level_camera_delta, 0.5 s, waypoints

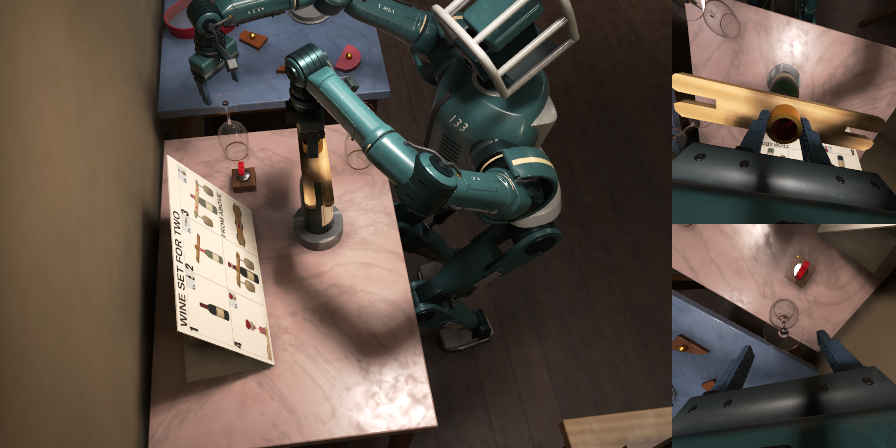R -290 1049 1077, 0 100 1, -62 1 -79, 88. L -62 958 823, 0 100 0, 11 0 -99, 41. Base. Camera 1291, -1 84 55, 100 1 0

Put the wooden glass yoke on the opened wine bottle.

R500500500 L500512500500500500490
